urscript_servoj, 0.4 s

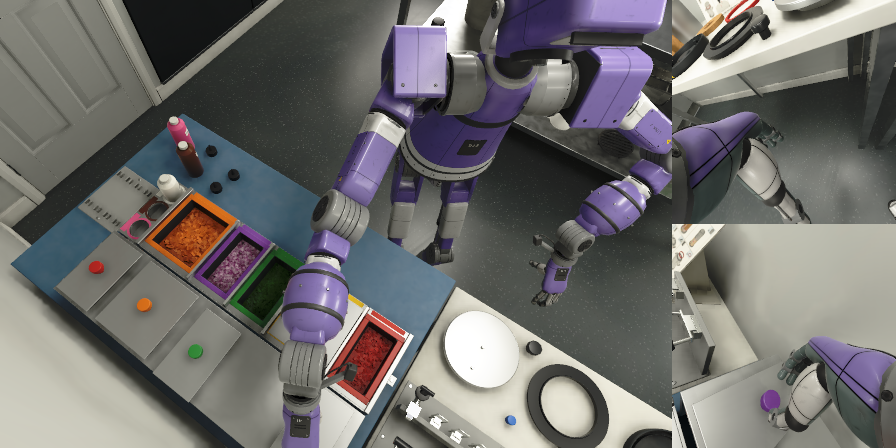R joints 74 29 -19 41 35 -63 -6, 667 -393 1016, 0 0 -100, 100 -9 0, 41, tips 15 19 124, 24 75 125, 6 75 125, -10 40 66. L joints 30 66 -73 109 15 -44 72, 273 279 750, -25 0 -97, -97 1 25, 96, tips 15 12 123, 21 -106 124, 4 -106 125, -13 -107 122. Torso joints 518. Base. Camera 649 -369 1894, -45 3 -89, 1 100 3
servoj([1.2919, 0.5014, -0.3369, 0.7139, 0.6042, -1.1050, -0.1008]) # right
rq_move(145) # right
set_thumb([0.015, 0.019, 0.124]) # right
set_index([0.024, 0.075, 0.125]) # right
set_middle([0.006, 0.075, 0.125]) # right
set_ring([-0.010, 0.040, 0.066]) # right
servoj([0.5150, 1.1498, -1.2686, 1.9070, 0.2556, -0.7741, 1.2587]) # left
rq_move(0) # left
set_thumb([0.015, 0.012, 0.123]) # left
set_index([0.021, -0.106, 0.124]) # left
set_middle([0.004, -0.106, 0.125]) # left
set_ring([-0.013, -0.107, 0.122]) # left
set_torso([0.518])
set_base([0.000, 0.000, 0.0000])

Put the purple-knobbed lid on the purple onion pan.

servoj([1.2802, 0.4964, -0.3345, 0.7003, 0.6037, -1.0802, -0.1058]) # right
rq_move(146) # right
set_base([0.000, 0.000, -0.0001])
